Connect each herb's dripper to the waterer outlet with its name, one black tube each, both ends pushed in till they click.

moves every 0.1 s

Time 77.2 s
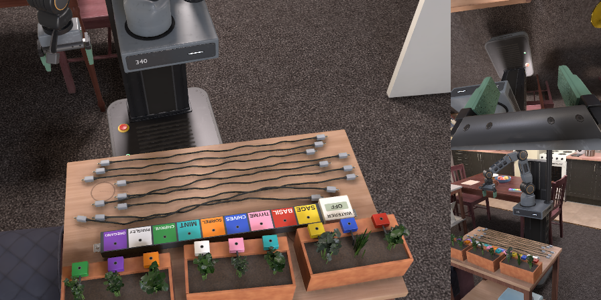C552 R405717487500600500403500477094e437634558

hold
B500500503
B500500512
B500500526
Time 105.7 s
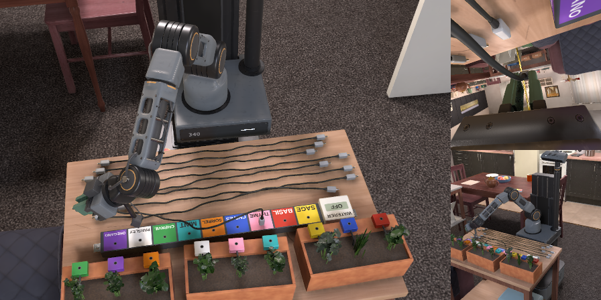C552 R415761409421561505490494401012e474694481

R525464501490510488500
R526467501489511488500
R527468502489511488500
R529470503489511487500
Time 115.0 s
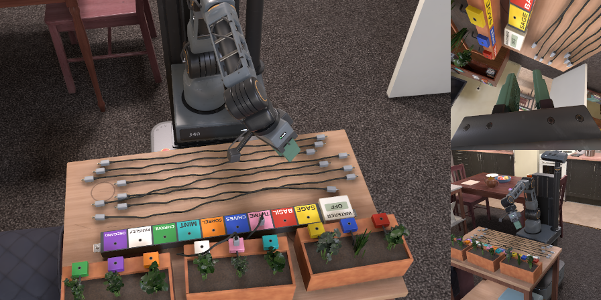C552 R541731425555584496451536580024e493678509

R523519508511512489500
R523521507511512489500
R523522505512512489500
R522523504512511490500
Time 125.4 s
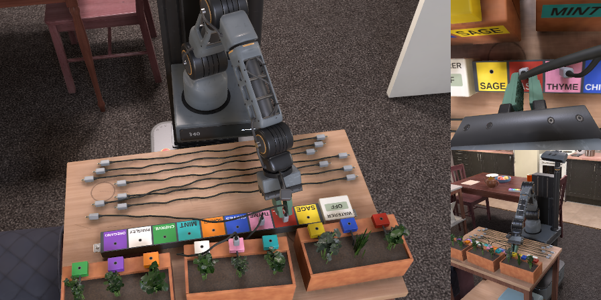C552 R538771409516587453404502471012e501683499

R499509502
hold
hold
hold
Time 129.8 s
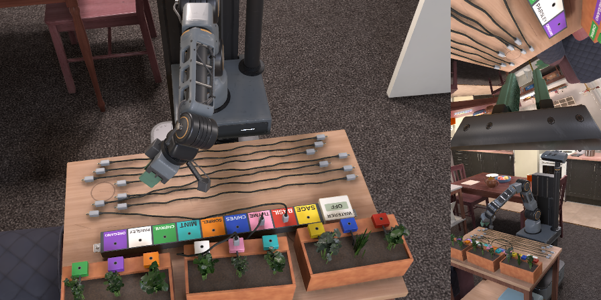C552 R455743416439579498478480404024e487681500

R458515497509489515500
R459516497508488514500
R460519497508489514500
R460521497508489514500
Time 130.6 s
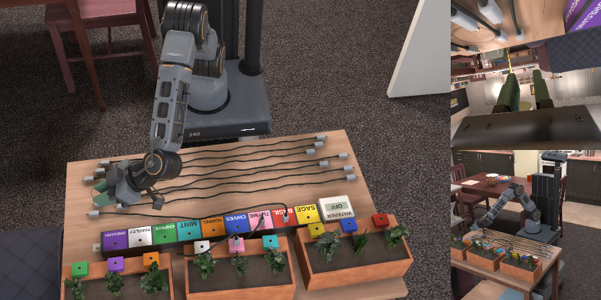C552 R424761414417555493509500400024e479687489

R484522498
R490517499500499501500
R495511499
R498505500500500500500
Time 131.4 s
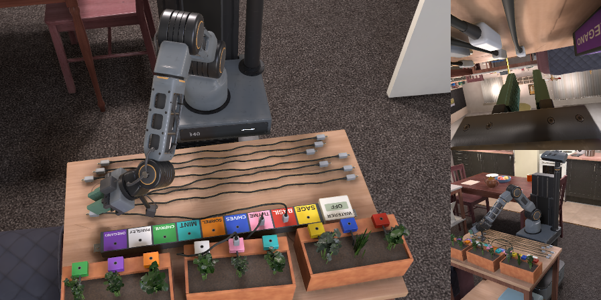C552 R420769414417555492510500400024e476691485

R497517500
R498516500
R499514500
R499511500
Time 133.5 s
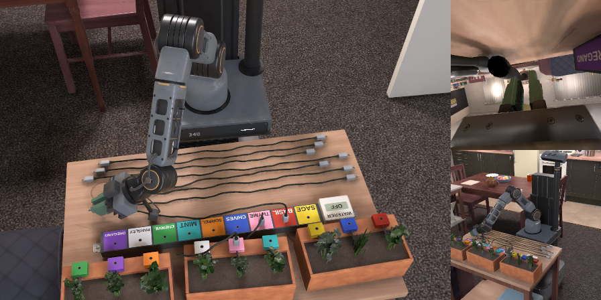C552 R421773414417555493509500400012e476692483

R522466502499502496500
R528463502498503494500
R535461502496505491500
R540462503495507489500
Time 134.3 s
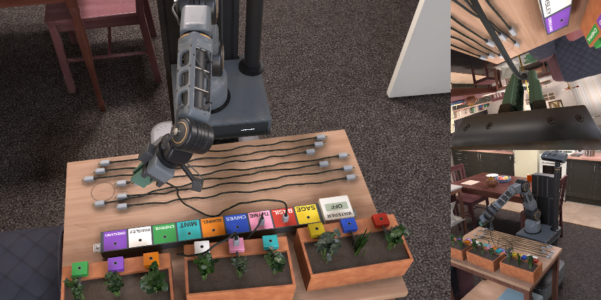C552 R454743416435576496490486401012e486681499

R550477503494508486500
R551478504494508486500
R552480503494508486500
R553481503493508485500
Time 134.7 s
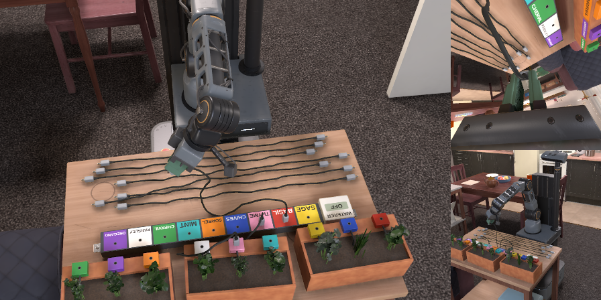C552 R475734417450587495476481405012e490679504

R553483502494508485500
R553484501494508486500
R553486499494508486500
R554487499493508486500
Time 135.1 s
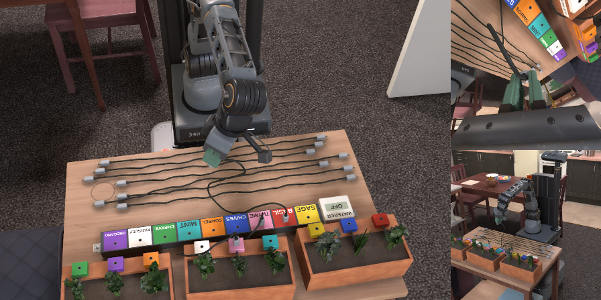C552 R497727418468594491462478410012e493679505

R554489499494508486500
R554490498494508486500
R554492496494508485500
R555493496493508485500
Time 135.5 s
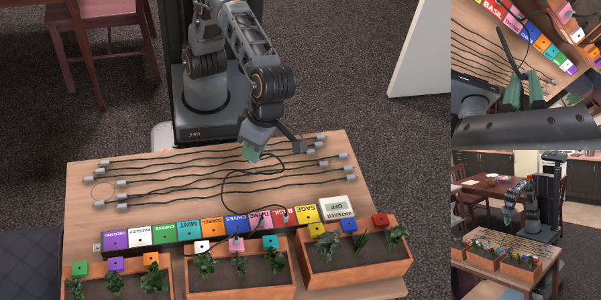C552 R520723417486598485448479417012e497680504

R555495495493508486500
R555495494493508486500
R555497493494508485500
R555499492494508485500
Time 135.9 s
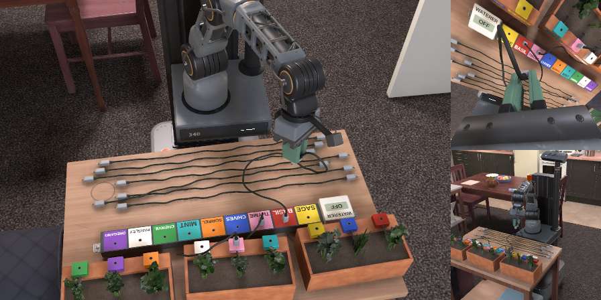C552 R543721415503597476435484426012e502682502

R554502491493508486500
R555504490493508486500
R554507490493507486500
R554511488493507486500
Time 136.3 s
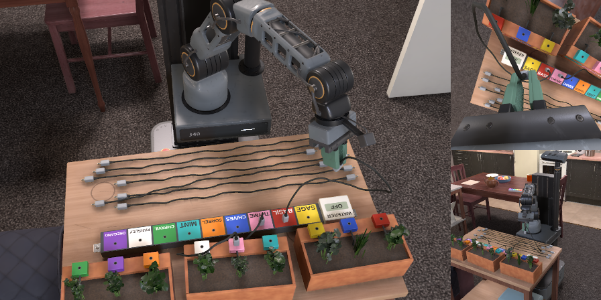C552 R565723411518592466425490434012e508685499

R552517485494508486500
R549522484494507487500
R542526483495505490500
R534528483496504493500
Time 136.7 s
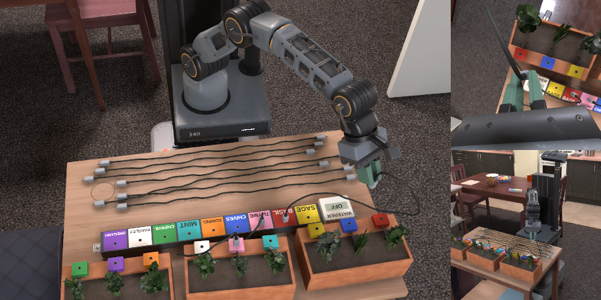C552 R584732405529586458419498441012e517691493

R525529484498503495500
R517526486
R510521489
R506516492
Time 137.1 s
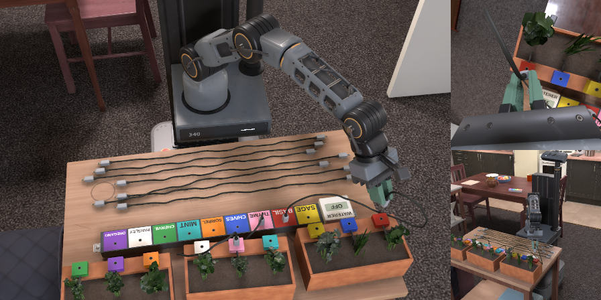C552 R591742399531584456418500443012e522698488

R503508496
hold
hold
R500507499
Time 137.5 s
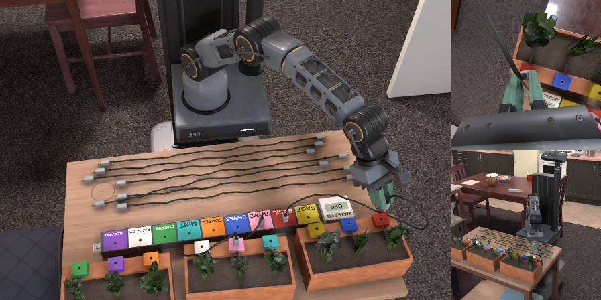C552 R591743399531584456418500443012e523699487

R501512499
R501516499
R501514500
R500512500
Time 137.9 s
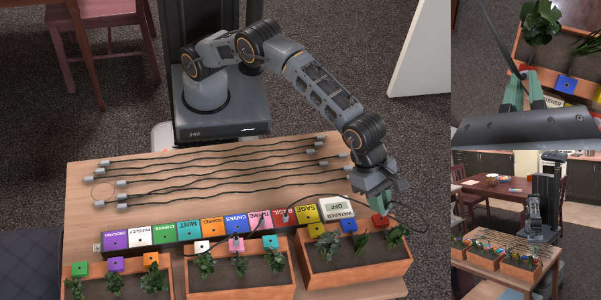C552 R592749398531584456418500443012e523700487

R500509500
R500506500
R500505500
R500505500
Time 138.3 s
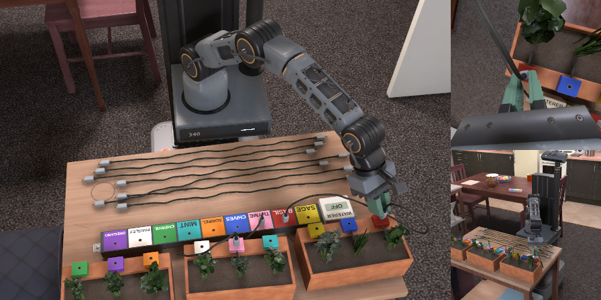C552 R592751398531584456418500443012e523700486

R500505500
R500508500
R499510500502500501500
R499511500
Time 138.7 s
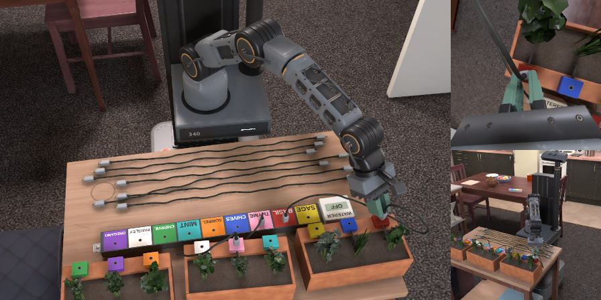C552 R592753398531584456418501443012e523700486

R499512500503500502500
R499512500
R499511500
R499511500502500502500
hold
R499512500
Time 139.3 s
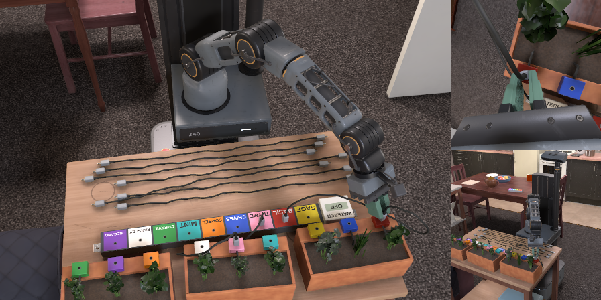C552 R592754398531584456418500443012e524701486

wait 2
R499507500502500501500
R499503500500500500500
R500501500
R500499500
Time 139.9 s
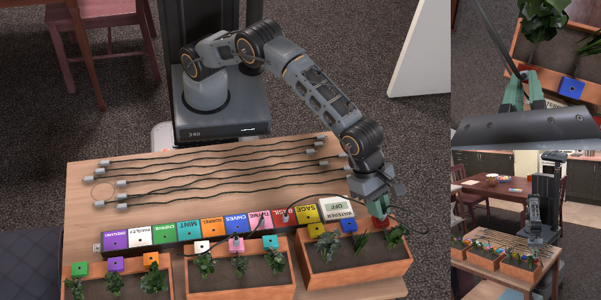C552 R592754398531584456418500443012e523700486

R500500500
R500501500
hold
hold
R499501500500500500512
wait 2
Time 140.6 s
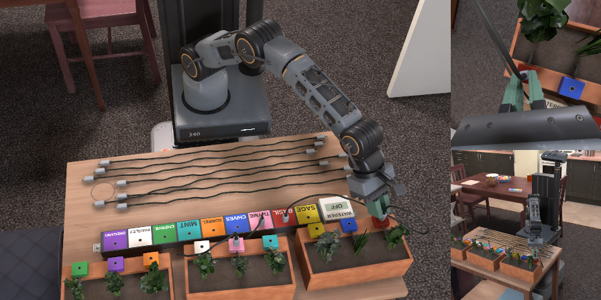C552 R592754398531584455418500443012e523700486

hold
hold
hold
R499495501
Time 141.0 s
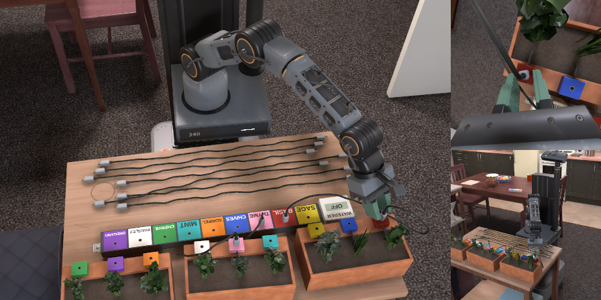C552 R592754398531584456418500443024e523700486

R497489505
R494480509501501499500
R491473513504504498500
R490471514508507497500
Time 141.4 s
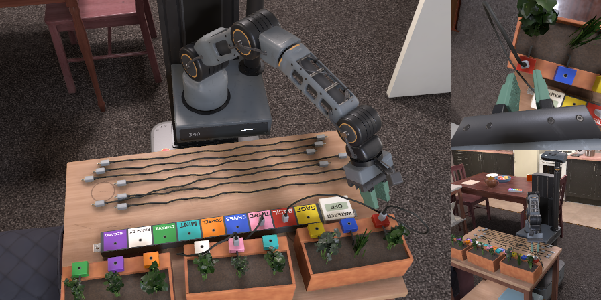C552 R590747402531585457417503445024e521696489

R491474513512510496500
R493478510514512495500
R494480509514513494500
R493481510514513494500
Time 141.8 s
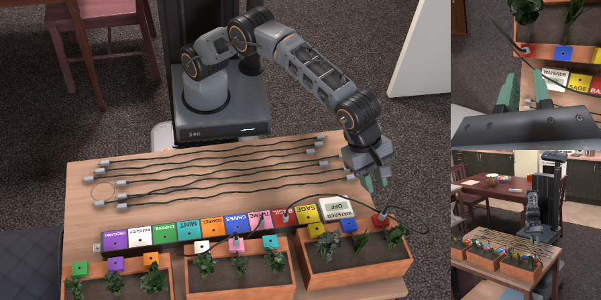C552 R586736407532590469409519463024e519694490

R493482510515513494500
R493482511515513494500
R494484511515513494500
R493484512514513494500
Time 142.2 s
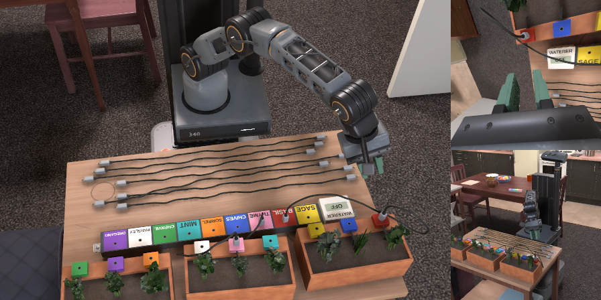C552 R583728412535592482407533487024e517694489

R493485513514513494500
R494487516514513494500
R494490518515513494500
R495495519515513494500
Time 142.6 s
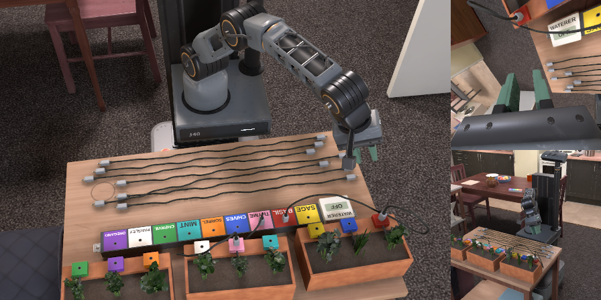C552 R581723418541591493410541512024e514691491

R496500519514513494500
R498506519514513494500
R498510519515512494500
R499514517515512494500
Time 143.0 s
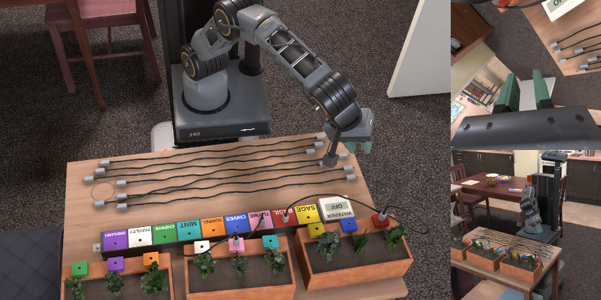C552 R580726425548588503417544534024e510687496

R499515515514513494500
R499517514515513495500
R499518513515513495500
R499520510514513494500
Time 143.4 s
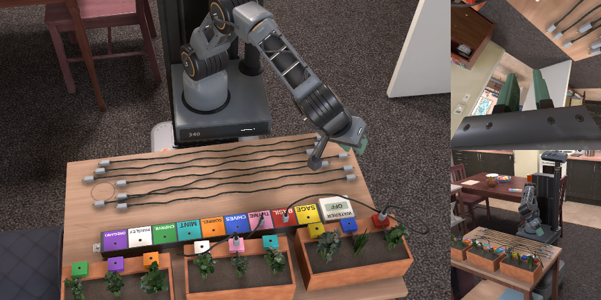C552 R580734432557581511431539561024e508685498

R499521509514513494500
R500522508514513494500
R500522507514513494500
R500522507515513494500
